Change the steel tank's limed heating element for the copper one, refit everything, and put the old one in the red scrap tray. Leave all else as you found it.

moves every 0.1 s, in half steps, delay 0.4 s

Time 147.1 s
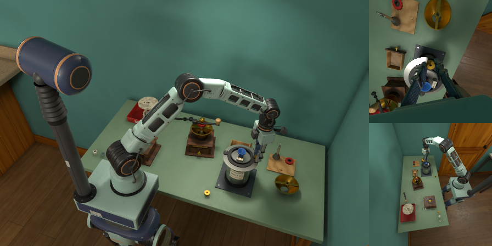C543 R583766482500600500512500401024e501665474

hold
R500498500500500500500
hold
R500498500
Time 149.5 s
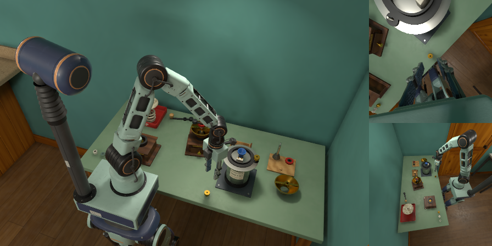C543 R528779464500600500561500421045e473641461

R499532498
R500510500
hold
hold
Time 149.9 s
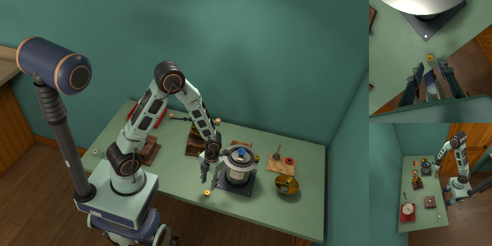C543 R527797464500600500572500430045e487649464

hold
hold
hold
R498518501
R498536501
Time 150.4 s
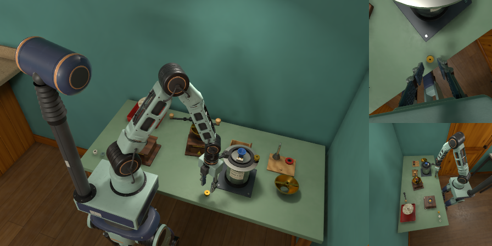C543 R527798464500600500572500431045e488650464

R499544498
R497542500
R498536501
R500528500
R500516500
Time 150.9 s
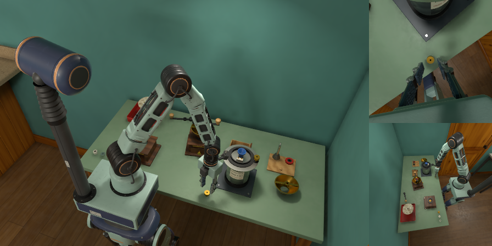C543 R526802464500600500572500431045e491652465

R500506500
hold
R500500500500500500473
hold
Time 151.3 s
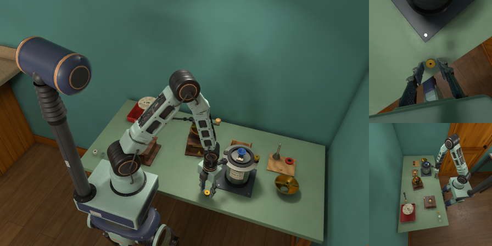C543 R526810464500600500572500431045e498658465

hold
hold
hold
hold
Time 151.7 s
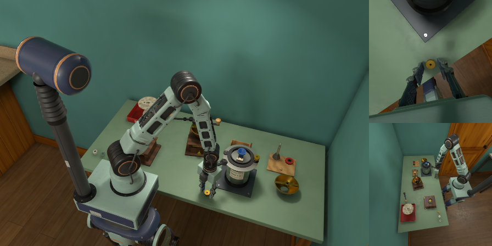C543 R526810464500600500572500431043e498658465

hold
hold
R500476500500494500500
R500452500500488500500
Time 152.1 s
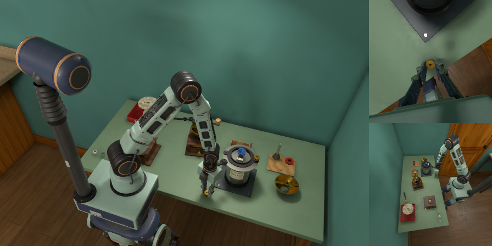C543 R526810464500600500572500431024e498658465

R501426502500478500500
R501412504500468500500
R503400508500462500500
R505400511500462500500
R507402517501462502500
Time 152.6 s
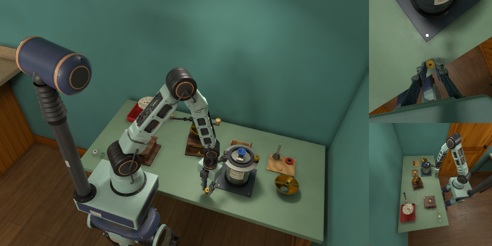C543 R526804464500600500576500436024e494654464

R509402520500462503500
R512404528498462501500
R518408539500460500500
R523418550500460500500
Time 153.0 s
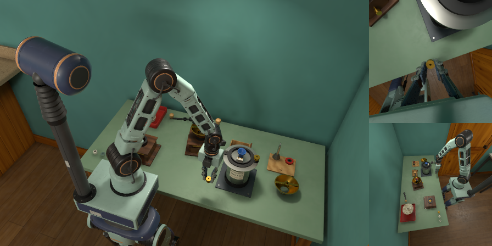C543 R527780466501600500592500462024e474640458

R533428560501462502500
R546446568501462502500
R557464570500462500500
R564482567500462500500
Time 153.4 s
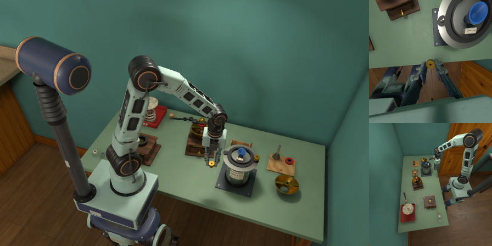C543 R530762472500600500599500486024e465637454

R567494560502466499500
R549514539502474499500
R527526520502480499500
R510520507503490498500
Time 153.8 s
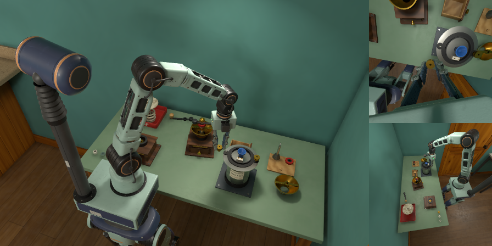C543 R540751487500600499599500515024e468638457

hold
hold
R500500500
hold
